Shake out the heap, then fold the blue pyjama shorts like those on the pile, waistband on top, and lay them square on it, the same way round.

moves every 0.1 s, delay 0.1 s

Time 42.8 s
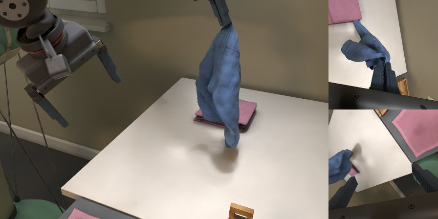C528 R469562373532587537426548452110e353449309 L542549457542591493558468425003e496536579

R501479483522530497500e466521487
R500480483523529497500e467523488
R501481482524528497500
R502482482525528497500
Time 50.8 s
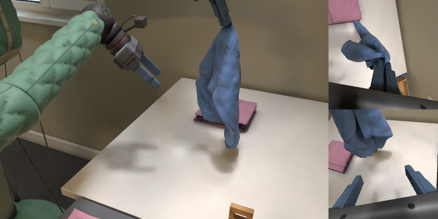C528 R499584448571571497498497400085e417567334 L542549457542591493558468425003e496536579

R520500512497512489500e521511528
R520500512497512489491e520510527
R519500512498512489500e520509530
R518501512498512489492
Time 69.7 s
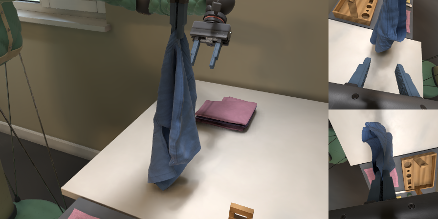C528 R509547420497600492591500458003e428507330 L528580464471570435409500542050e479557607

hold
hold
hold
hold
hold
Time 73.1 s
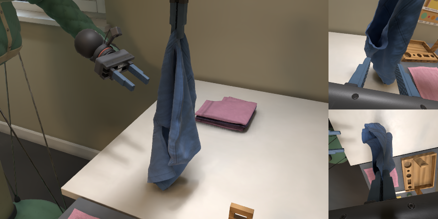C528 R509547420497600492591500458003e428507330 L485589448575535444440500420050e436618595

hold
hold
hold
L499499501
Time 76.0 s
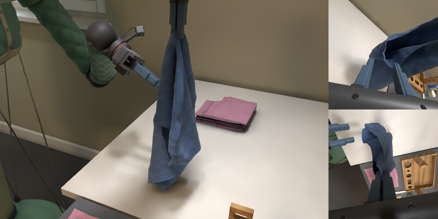C528 R509547420497600492591500458003e428507330 L498588449575549456481453414038e428630574

L514502495494494507500
L515504493497497503500
L515507493
L514509493500500500497
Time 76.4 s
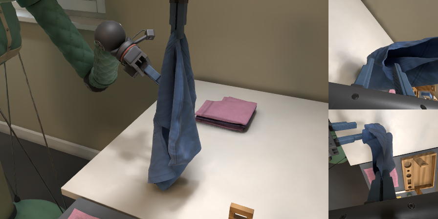C528 R509547420497600492591500458003e428507330 L505590445574553458492445417038e427632565

L513511493
L512511493
L507506495
L502501499
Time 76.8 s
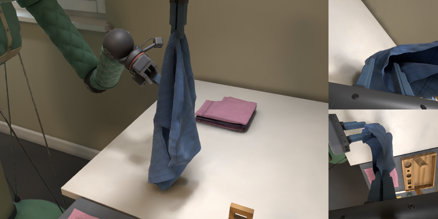C528 R509547420497600492591500458003e428507330 L510594442574553458492446417035e428632564

hold
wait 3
L499499501500500500489
L500500501500500500477
L500500500
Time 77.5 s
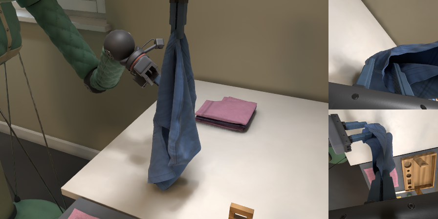C528 R509547420497600492591500458003e428507330 L510594442574553458492446417027e428632564

L500500500500500500484
hold
L500500500
hold
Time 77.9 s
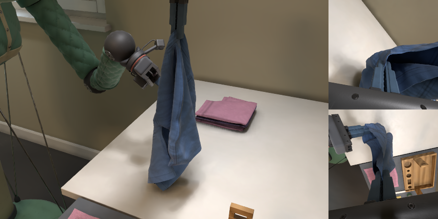C528 R509547420497600492591500458003e428507330 L511595442574553458492446416002e428632563

hold
hold
hold
R496498503 L498496508503506500500e514490516
R493498504 L498495514507513500500
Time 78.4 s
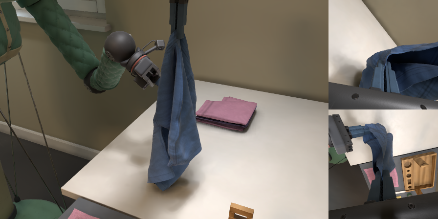C528 R509547420497600492591500458003e428507330 L511595442573553458491446416002e428632563

R492498505501500500500 L499493518510516499500
R492498505 L499493517510516499500
R492499504 L499492517510516500500
R492499504 L499492517510517500500
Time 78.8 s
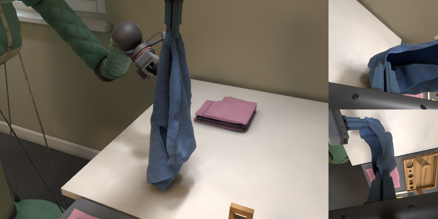C528 R506547421497600493591500458003e427507329 L511593448564559451472458414002e437624577

R492499504 L499491517510517500500
R492498504501500499500 L499490517510516500500
R492498504 L499490517510516500500
R491499504 L500489517510516500500
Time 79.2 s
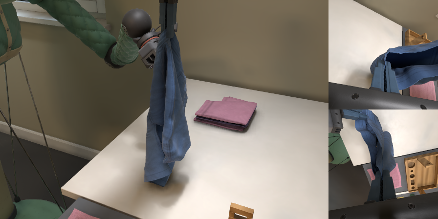C528 R503547423498600494591500458003e426508328 L511589456550567446450472418002e448610592

R491499504501500500500 L500488517510516499500
R492499503 L500488516510516499500
R492499503 L499487516510517500500
R491499504 L499485516510517500500
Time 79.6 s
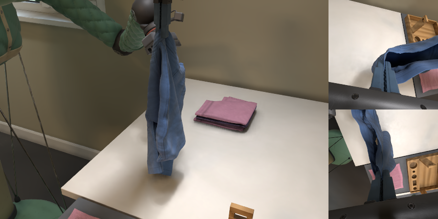C528 R500548424498600495591500458003e425509327 L511585463538575446432483429002e456598601

R491499504501500500500 L500485515510516500500
R491499503 L500485515510516500500
R492500502501500499500 L499484514511516500500
R492500503 L498484514510516499500
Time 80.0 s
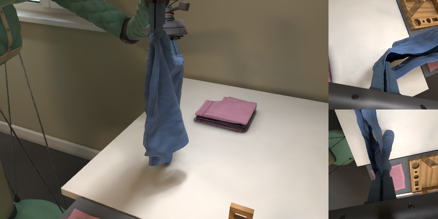C528 R497548425498600496591500458003e425509326 L511580468527581449419491442002e461589605

R491500503 L499483513510516499500
R491500503501500500500 L499483512510516500500
R491500503 L499482512511516500500
R491500502 L498482511511516499500
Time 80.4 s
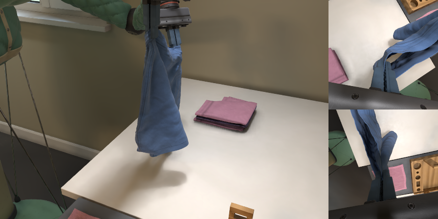C528 R494549427499600497591500458003e424510326 L511574474517588456408499462002e467579607

R491500503 L497482510510516499500
R492500502501500500500 L497483510510516500500
R491500503e500501500 L498482510510516500500e511489494
R491500502 L497482508510516499500e516478491
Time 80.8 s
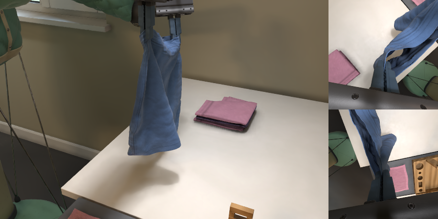C528 R491550428499600498591500458003e423511325 L511567478509594466401503484002e473570606

R491500502500500499500 L496483507511517499500e518469497
R491501502 L497483508511517499500e519461499
R491500502501500500500 L497483507510516500500e517459498
R491501501 L496483507510516500500e515461498
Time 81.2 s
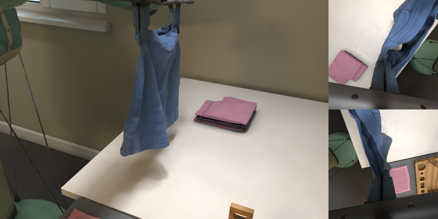C528 R488551430500600499591500458003e422511324 L510561481503598478400505508002e479558605

R491501500 L496484506510516499500e514461496
R490501500500499500500 L496485506511516499500e514461494
R491501500 L495485506511516499500e512462495
R491502500 L495486506510516500500e510465495
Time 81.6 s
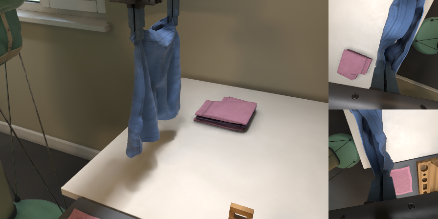C528 R485552431500600501591500458003e421512323 L508554483500600494406502533002e486537604

R493500499499500500500 L498490505506510500500e506478496
L500495504503504500500
R498499497
hold
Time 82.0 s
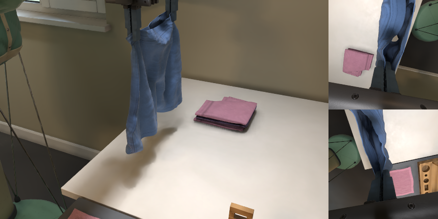C528 R484552432501600501591500458003e421512323 L507552484500600500409500541002e487531604

hold
hold
hold
hold
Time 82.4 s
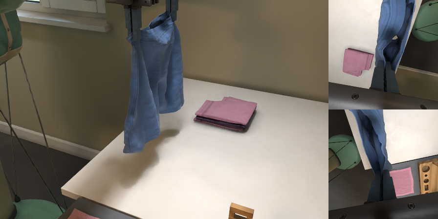C528 R484552432501600501591500458003e421512323 L507552484499600500409500541002e488531603

hold
hold
hold
hold
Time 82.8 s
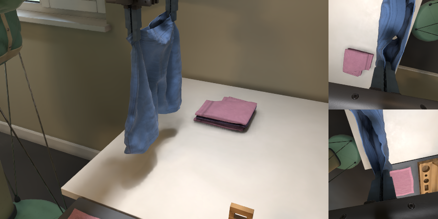C528 R484552432501600501591500458003e421512323 L507552484500600500409500541002e488531603

hold
hold
hold
hold
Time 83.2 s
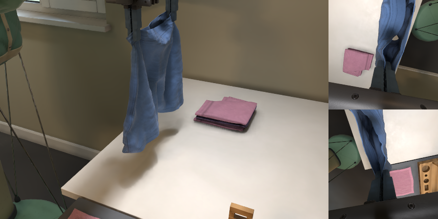C528 R484552432501600501591500458003e421512323 L507552484500600500409500541002e488531603

hold
hold
hold
hold
